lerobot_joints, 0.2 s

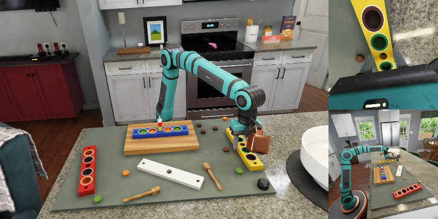R joints -44 12 86 0 82 24, 581 502 30, -1 0 -100, -34 94 0, 51. Base. Camera 1345 391 610, -84 -25 -48, -25 97 -5
{"j1.pos": -44.0, "j2.pos": 12.4, "j3.pos": 85.9, "j4.pos": 0.2, "j5.pos": 81.7, "j6.pos": 23.9, "grip.pos": 46, "forward.pos": 0.0, "left.pos": 0.0, "turn_left.pos": 0.0}

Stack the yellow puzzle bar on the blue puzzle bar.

{"j1.pos": -43.8, "j2.pos": 11.8, "j3.pos": 84.0, "j4.pos": 0.2, "j5.pos": 83.8, "j6.pos": 20.2, "grip.pos": 42, "forward.pos": -0.1, "left.pos": -0.1, "turn_left.pos": 0.0}
